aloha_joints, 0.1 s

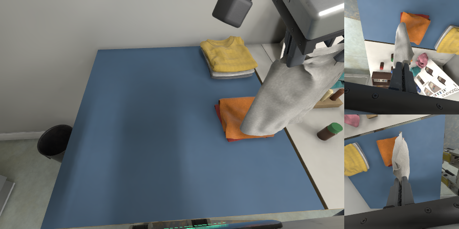R joints 107 80 -72 127 113 -104 -37, 315 -290 390, 16 13 -98, -99 2 -15, 3. L joints 118 -7 -88 91 105 -65 8, 313 -208 389, 14 -42 -90, 99 -1 16, 3. Torso joints 443. Base. Head -5 55. Camera 112 -6 545, 57 -5 -82, -9 -100 0
[2.058, -0.115, -1.528, 1.596, 1.837, -1.131, 0.147, 0.03, 1.870, 1.396, -1.251, 2.217, 1.968, -1.813, -0.650, 0.03, 0.443, 0.000, 0.000, 0.000, -0.088, 0.959]

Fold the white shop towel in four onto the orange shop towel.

[2.046, -0.092, -1.540, 1.635, 1.823, -1.117, 0.161, 0.03, 1.854, 1.394, -1.258, 2.243, 1.955, -1.788, -0.631, 0.00, 0.443, 0.000, 0.000, 0.000, -0.088, 0.959]
